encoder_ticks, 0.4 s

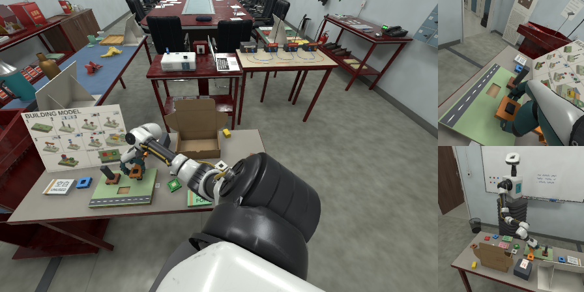R joints 27 21 77 48 -77 -31, 547 -290 85, -7 18 -98, 87 50 2, 45, tips 15 17 125, 23 77 125, 6 77 125, -10 43 56, -22 42 51. Torso joints 426. Base. Head -65 48. Camera 27 -73 729, 28 -60 -75, -90 -43 0
2351,2283,2919,2598,1174,1694,45,15,17,125,23,77,125,6,77,125,-10,43,56,-22,42,51,426,0,0,2048,1314,2594

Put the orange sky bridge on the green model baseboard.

2353,2266,2842,2595,1229,1637,29,17,41,120,22,64,123,6,67,122,-11,42,56,-21,41,51,426,0,0,2048,1315,2594
